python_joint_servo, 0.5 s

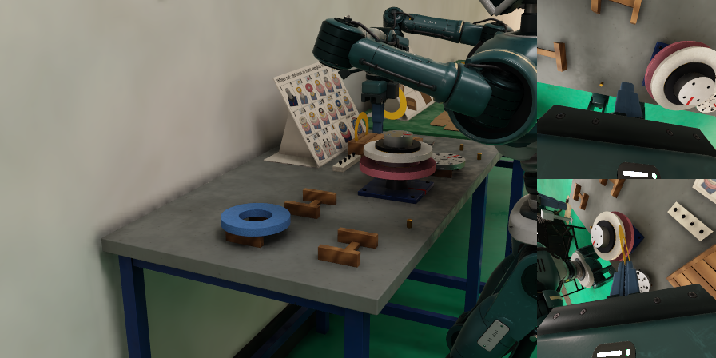R joints 99 66 -89 76 -48 102 -33, 450 -340 259, -19 62 -76, 72 -44 -54, 0. L joints 111 21 -97 112 -72 83 89, 352 23 211, 0 0 -100, 0 -100 0, 0. Torso joints 420. Base. Camera -205 1558 620, 47 -83 -31, -88 -48 -3
right.servo_j([1.725, 1.143, -1.556, 1.325, -0.832, 1.772, -0.571])
right.gripper.move(0.000)
left.servo_j([1.940, 0.363, -1.702, 1.960, -1.250, 1.449, 1.559])
left.gripper.move(0.000)
torso.move(0.420)
base.move(0.000, 0.000, 0.000)

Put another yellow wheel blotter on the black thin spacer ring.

right.servo_j([1.472, 1.490, -1.586, 1.878, -0.395, 1.164, -0.234])
left.servo_j([1.939, 0.363, -1.703, 1.962, -1.253, 1.447, 1.561])
left.gripper.move(0.001)
torso.move(0.421)
